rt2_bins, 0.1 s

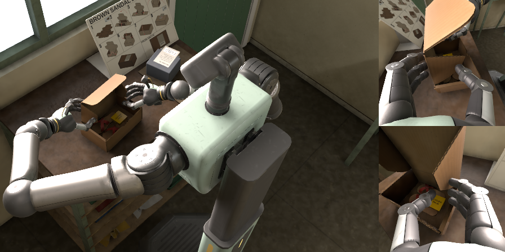R 521 -72 958, 72 55 -42, 59 -81 -4, 24, tips 0 -21 145, 23 22 148, 0 20 147, -23 21 147. L 544 112 1004, 5 -90 -43, -98 5 -21, 55, tips 0 37 145, 23 -36 147, 0 -35 146, -23 -36 147. Base. Camera -338 644 2348, 35 -47 -81, -73 -68 8

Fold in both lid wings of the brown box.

0 126 127 129 128 128 128 208 128 128 128 128 127 127 128 128 128 128 128 128 125 128 126 130 119 129 144 128 128 128 128 128 128 128 128 128 128 128 128 128 128 128
